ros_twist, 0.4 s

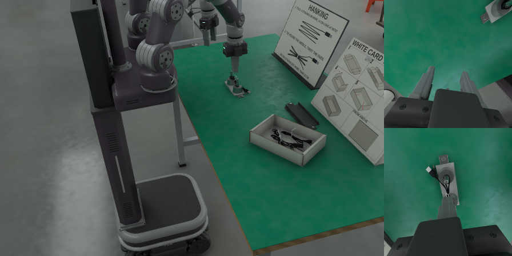R 432 35 97, 0 1 -100, -100 0 0, 0. L 392 276 147, 3 0 -100, -71 -70 -2, 56. Base. Camera -84 -1405 838, 17 81 -56, 97 -25 -7

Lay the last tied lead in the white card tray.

right_twist: {linear: {x: 0.001, y: 0.000, z: 0.005}, angular: {x: 0.00, y: 0.00, z: 0.00}}
right_gripper: {position: 0.001}
left_twist: {linear: {x: 0.001, y: 0.001, z: 0.002}, angular: {x: 0.00, y: 0.02, z: 0.01}}
left_gripper: {position: 0.056}
cmd_vel: {linear: {x: 0.000, y: 0.000}, angular: {z: 0.000}}
